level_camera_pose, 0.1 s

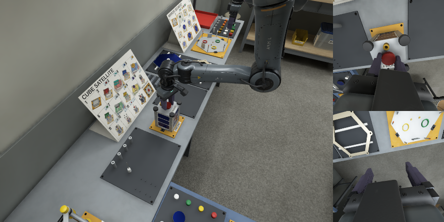R 420 584 1238, 0 100 0, 43 0 90, 94. L 8 710 645, 1 100 0, 71 0 70, 38. Base. Camera 862, 0 76 65, 100 0 0
R605646559500600500543500590094 L502678411501600500571500570038 B500500500

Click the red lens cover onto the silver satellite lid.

L502679411501600500571500570000
